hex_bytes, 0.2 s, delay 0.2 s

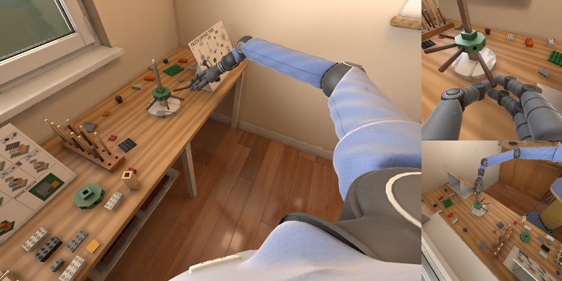R -101 600 900, -79 61 2, 5 3 100, 0, tips 0 -11 176, 15 13 179, -15 2 175. Base. Camera 687, 0 76 65, 100 0 0

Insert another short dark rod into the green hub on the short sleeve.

82F7F4812800800800FFF800800800800800800800800800800800800
